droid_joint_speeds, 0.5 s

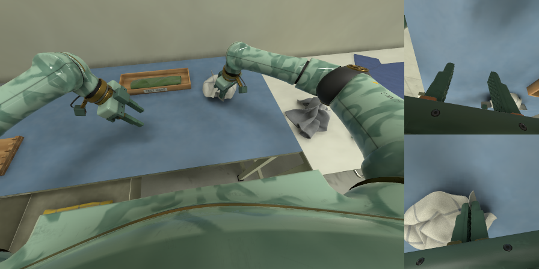R joints 75 32 -82 78 97 -89 39, 564 -176 923, 15 9 -99, -56 83 -1, 2. L joints 66 53 -65 113 115 -91 -7, 427 167 1009, 1 -42 -91, 100 3 0, 52. Torso joints 381. Base. Camera 115 -10 1399, 47 -7 -88, -15 -99 0

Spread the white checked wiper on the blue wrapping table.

[0.25, 0.10, 0.09, 0.23, 0.36, -0.31, -0.16, 0.98, 0.00, 0.00, 0.00, 0.00, 0.00, 0.01, -0.01, 0.53, 0.000, 0.000, 0.000, 0.000]
